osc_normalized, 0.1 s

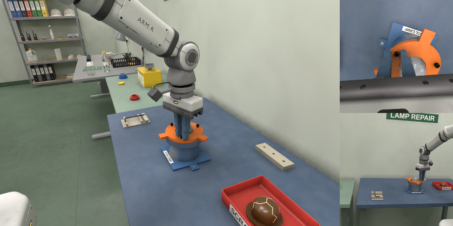R 593 155 112, 0 0 -100, -36 93 1, 15. Camera 385 -311 419, 31 85 -42, 93 -36 -4

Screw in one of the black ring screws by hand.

[-0.002, 0.000, -0.001, 0.000, 0.001, 0.351, 0.72]
